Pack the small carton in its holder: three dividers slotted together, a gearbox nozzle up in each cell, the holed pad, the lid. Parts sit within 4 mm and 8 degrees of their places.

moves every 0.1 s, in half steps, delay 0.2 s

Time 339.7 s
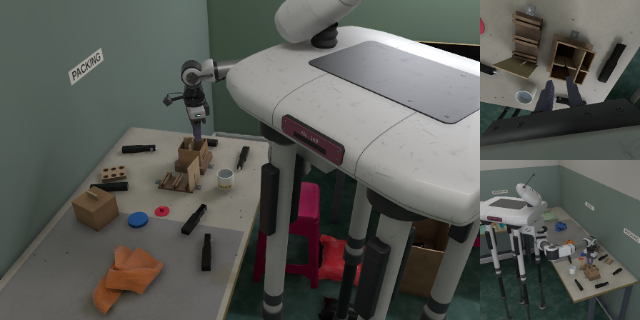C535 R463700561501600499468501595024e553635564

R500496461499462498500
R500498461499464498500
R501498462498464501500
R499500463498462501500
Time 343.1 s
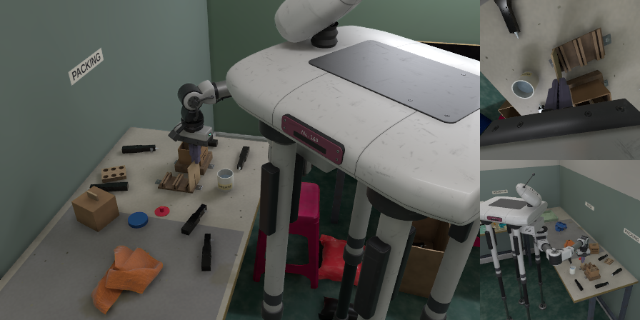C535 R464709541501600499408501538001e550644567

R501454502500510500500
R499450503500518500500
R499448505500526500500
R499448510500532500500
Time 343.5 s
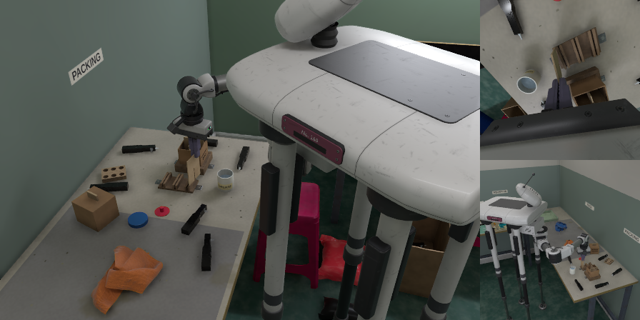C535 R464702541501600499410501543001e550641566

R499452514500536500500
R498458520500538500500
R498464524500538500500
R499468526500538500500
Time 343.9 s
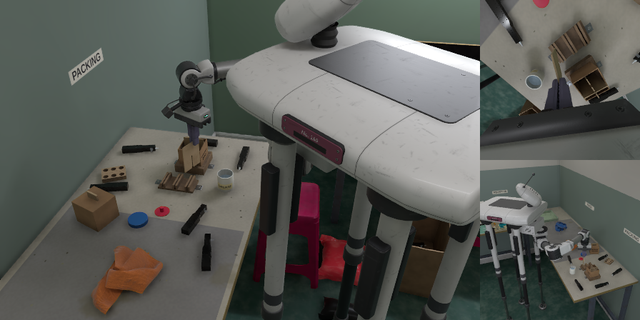C535 R463692544501600500422501563001e551635565

R499472529500538500500
R497476530500538500500
R498480532500538500500
R498484532500538500500
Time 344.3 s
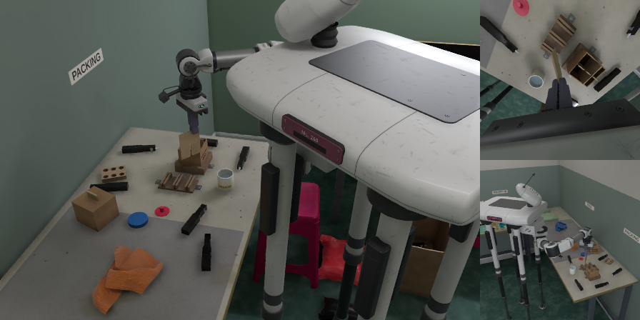C535 R463685550501600500442501582001e552630563

R498488532500538500500
R498492532500536500500
R498496532500536500500
R499498529500538500500
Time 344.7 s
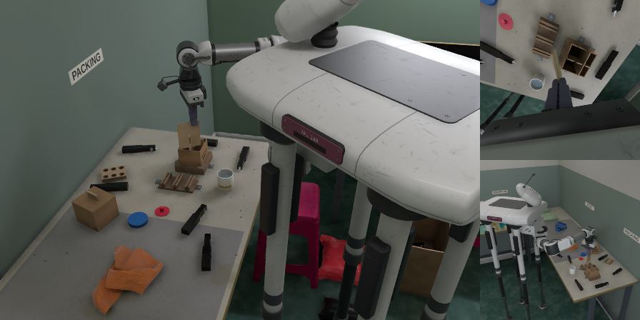C535 R463682556501600499467501594001e552626562

R498500524500538500500
R499502522500538500500e498510504
R500504519500538500500e499526510
R499506514500536500500e500520507
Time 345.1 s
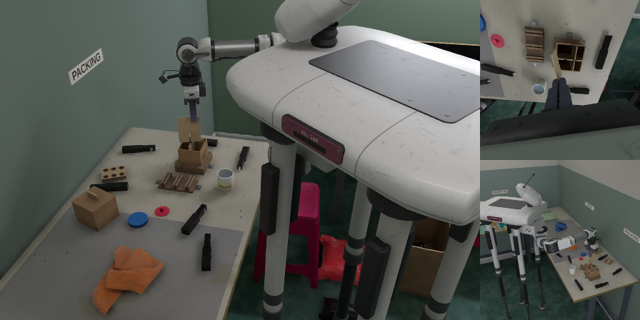C535 R462682562501600499494501600001e552624561

R499506510500530500500
R499506505500524500500
R499504503500514500500
R500502500
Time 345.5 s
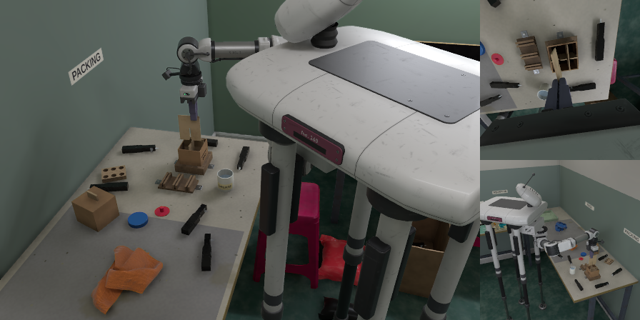C535 R462683565501600498518501598001e552628562

hold
hold
R497502499501500497500
R497504499500500496500
R497510499499500494500
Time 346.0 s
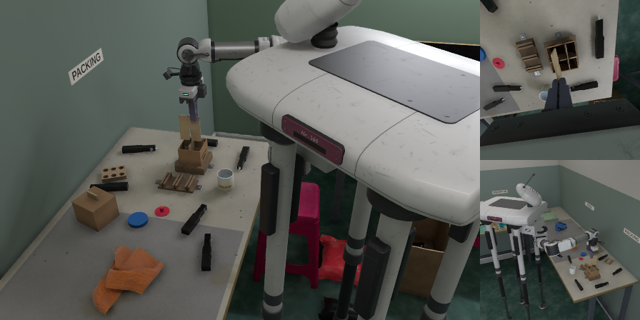C535 R462683565501600499522501597001e552627562

R498516501497500495500
R498520501497502495500
R498520501
R497516499501500497500
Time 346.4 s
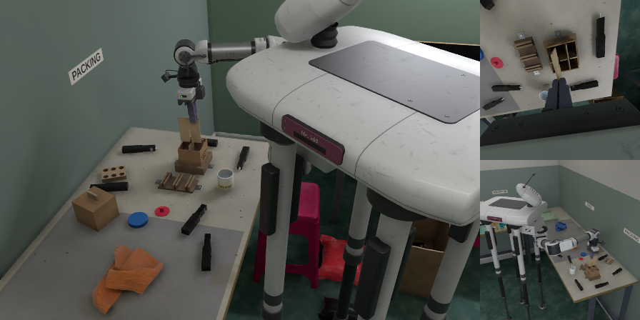C535 R461685565505600498522501597001e549627563

R498512501
R498510501
R497508502
R498510501499500503500
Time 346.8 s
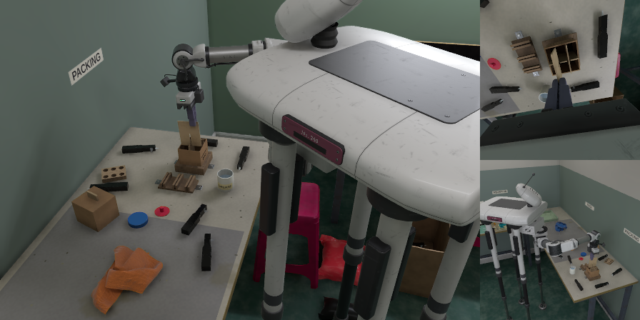C535 R461689565507600497523501597001e547628563

R502512499500500504500
R506514499502500508500
R508514498503500510500
R506510499
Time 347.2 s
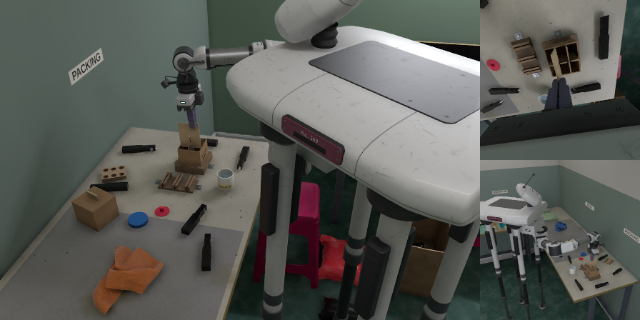C535 R461691565506600497523502597001e548630564

hold
R500502500
hold
R500504500
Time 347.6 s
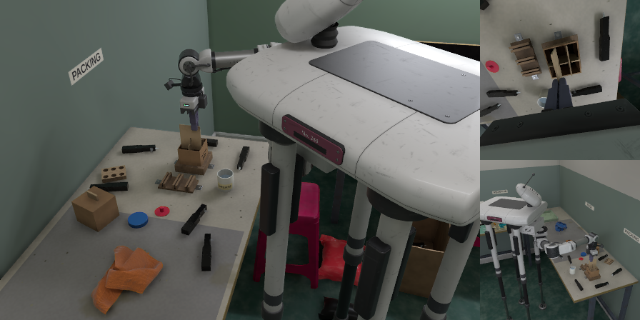C535 R462692564501600499523501597001e552631563

R500516500
R500530500
R500540500
R500546500
R500548500
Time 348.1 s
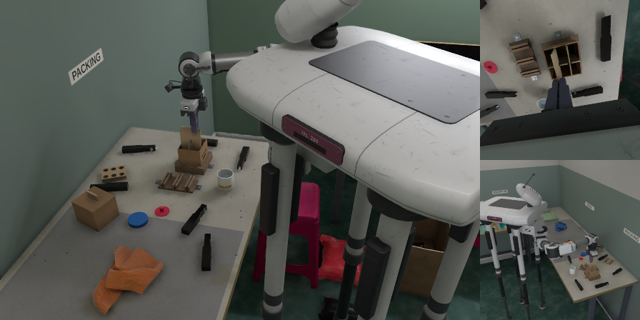C535 R462695564501600499523501597001e552632564

R500548500
R500540500
R500532500
R500522500
